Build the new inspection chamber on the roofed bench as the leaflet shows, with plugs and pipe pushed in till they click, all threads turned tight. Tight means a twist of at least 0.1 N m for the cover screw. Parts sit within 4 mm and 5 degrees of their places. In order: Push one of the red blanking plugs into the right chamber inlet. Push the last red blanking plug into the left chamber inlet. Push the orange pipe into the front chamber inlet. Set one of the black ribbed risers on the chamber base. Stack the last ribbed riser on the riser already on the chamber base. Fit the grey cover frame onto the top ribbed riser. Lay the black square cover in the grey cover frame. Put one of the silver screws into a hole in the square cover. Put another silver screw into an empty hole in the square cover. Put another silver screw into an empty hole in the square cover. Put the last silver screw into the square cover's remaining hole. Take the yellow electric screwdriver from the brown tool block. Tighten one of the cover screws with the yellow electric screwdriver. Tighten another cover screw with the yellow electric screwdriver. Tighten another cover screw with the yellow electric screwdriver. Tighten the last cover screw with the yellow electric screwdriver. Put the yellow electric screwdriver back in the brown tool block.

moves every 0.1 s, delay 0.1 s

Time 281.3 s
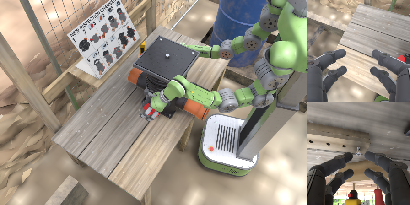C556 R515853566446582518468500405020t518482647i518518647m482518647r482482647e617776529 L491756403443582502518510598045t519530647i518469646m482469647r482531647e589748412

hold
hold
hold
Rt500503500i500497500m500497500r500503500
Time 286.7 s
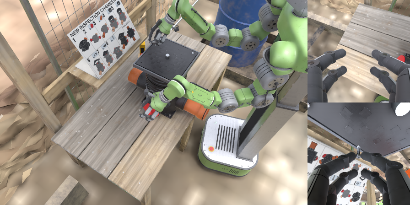C556 R498742509446583489525503403008t518488647i518512647m482511646r482490646e595737516 L491756403443582502518510598045t519530647i518469646m482469647r482531647e589748412

R464501461500495501500
R467503465500496501500
R475511473500497501500
R484520483500497502500
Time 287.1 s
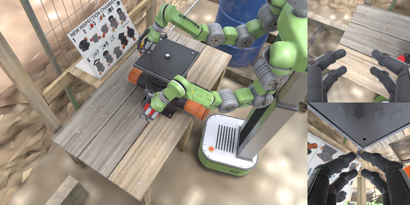C556 R483743493447584485532503405008t518488647i518512647m482511646r482490646e585728509 L490756403443582502518510598045t519530647i518469646m482469647r482531647e589748412

R492524492
R498520499
R501511502
R502504502
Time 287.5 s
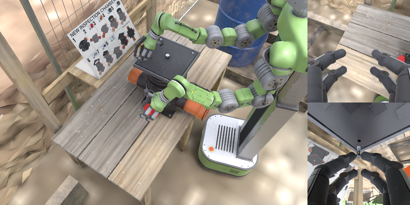C556 R480751489447583484534504406008t518488647i518512647m482511646r482490646e583731507 L491756403443582502518510598045t519530647i518469646m482469647r482531647e589748412

hold
hold
R502503500
R503506499
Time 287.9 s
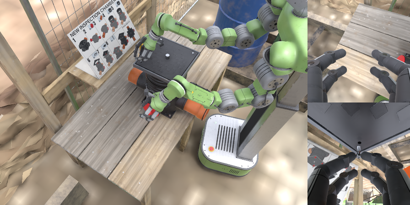C556 R480752489446583484534504406008t518488647i518512647m482511646r482490646e584732507 L490756403443582502518510598045t519530647i518469646m482469647r482531647e589748412

R503507499
R502505500
hold
hold
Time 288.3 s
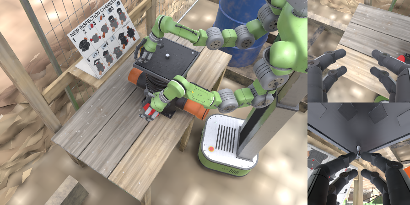C556 R480755489446583484534504406008t518488647i518512647m482511646r482490646e584733506 L491756403443582502518510598045t519530647i518469646m482469647r482531647e589748412

hold
hold
hold
R502499502
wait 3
R502501500
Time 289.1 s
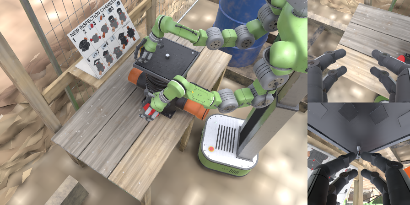C556 R480755489446583484534504406008t518488647i518512647m482511646r482490646e585734507 L490756403443582502518510598045t519530647i518469646m482469647r482531647e589748412

R502503500499500500500
R502503501
R502502501i500499500
R502501501t500501500
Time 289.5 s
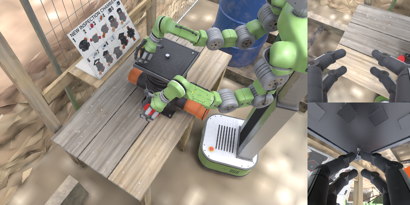C556 R480756489446583484534503406008t518488647i518512647m482511646r482490646e585734507 L490756403443582502518510598045t519530647i518469646m482469647r482531647e589748412

Rt500499500i500501500m500501500r500499500
Rt500498500m500502500r500498500
Rt500497500i500502500m500503500r500497500
Rt500497500i500503500m500503500r500497500
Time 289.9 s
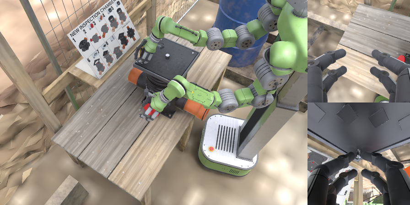C556 R480756489446583483534503406010t518487647i518513647m482512646r482489646e585735507 L490756403443582502518510598045t519530647i518469646m482469647r482531647e589748412

Rt500497500i500504500m500503501r500496501
Rr500496501
Ri500501500
Rt500500499m500501500
Rt500499499i500501500m500502500r500497500
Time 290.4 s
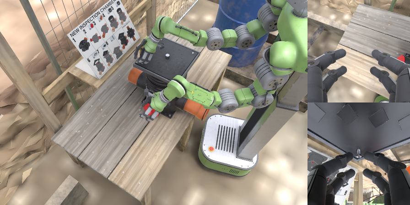C556 R480756489446583483534503406017t518483647i518516647m482516647r482484647e585735507 L490756403443582502518510598045t519530647i518469646m482469647r482531647e589748412

R502494501t500498500i500502500m500503500
R504489501
R507486502
R511487503
R511489504
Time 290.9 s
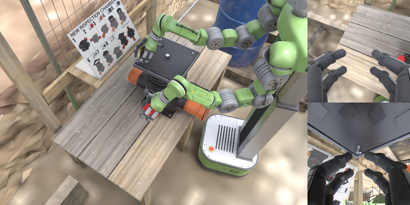C556 R481753489446583483534503406021t518482647i518518647m482518647r482482647e585734507 L490756403443582502518510598045t519530647i518469646m482469647r482531647e589748412

R509491504
R506496503
hold
R502499500
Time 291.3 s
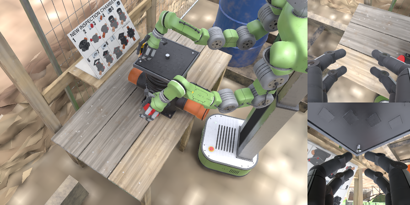C556 R485750490446583483534503406021t518481647i518518647m482518647r482482647e587734507 L491756403443582502518510598045t519530647i518469646m482469647r482531647e589748412

hold
R501499500
R498504500500501500500
R494509499499502500500
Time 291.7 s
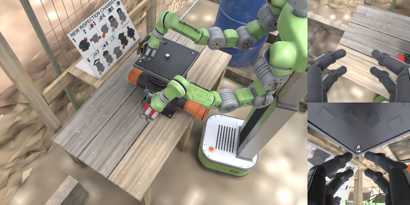C556 R485750490446583483534503406021t518481647i518518647m482518647r482482647e587734507 L490756403443582502518510598045t519530647i518469646m482469647r482531647e589748412

R492513497498502500500
R492513497498502500500
R493511497499503500500
R494508498499502500500
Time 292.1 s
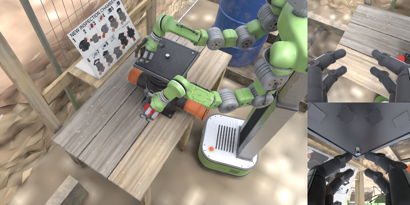C556 R481755489446583483531501405021t518481647i518518647m482518647r482482647e585734507 L490756403443582502518510598045t519530647i518469646m482469647r482531647e589748412

R498505499499501500500
hold
hold
hold
